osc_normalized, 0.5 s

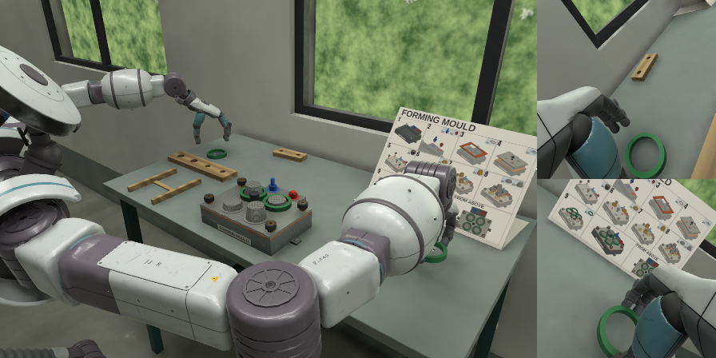R 840 -564 921, 0 0 -100, 100 8 0, 72, tips 21 11 153, 34 104 155, 9 102 154. L 837 404 934, 1 -1 -100, -93 38 -1, 91, tips 21 -2 153, 34 -114 155, 9 -114 155. Base. Camera 37 -964 1511, 56 70 -44, 78 -63 -3

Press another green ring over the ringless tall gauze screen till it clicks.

[-0.386, 0.642, 0.280, -0.004, 0.007, -0.384, 0.04, 0.000, 0.000, 0.000, 0.000, 0.000, 0.000, 0.000, 0.000, 0.000, 0.000, 0.000, 0.000, 0.000, 0.000, 0.000, -0.54, 0.000, 0.000, 0.000, 0.000, 0.000, 0.000, 0.000, 0.000, 0.000, 0.000, 0.000, 0.000]
